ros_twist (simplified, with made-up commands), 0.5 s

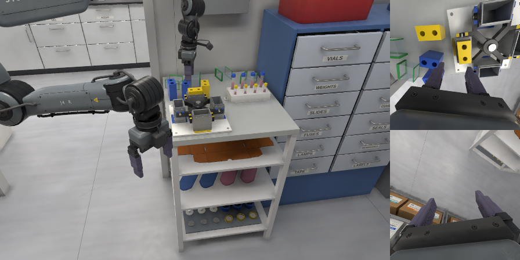R 463 14 176, 0 0 -100, 0 100 0, 94. L 139 505 165, -1 0 -100, 54 -84 -1, 51. Base. Camera 915 -310 679, -54 60 -59, 74 67 -1

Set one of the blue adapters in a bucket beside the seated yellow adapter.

right_twist: {linear: {x: 0.000, y: 0.000, z: 0.000}, angular: {x: 0.00, y: 0.00, z: 0.00}}
right_gripper: {position: 0.094}
left_twist: {linear: {x: -0.155, y: 0.006, z: 0.001}, angular: {x: -0.02, y: -0.01, z: -1.40}}
left_gripper: {position: 0.051}
cmd_vel: {linear: {x: 0.000, y: 0.000}, angular: {z: 0.000}}
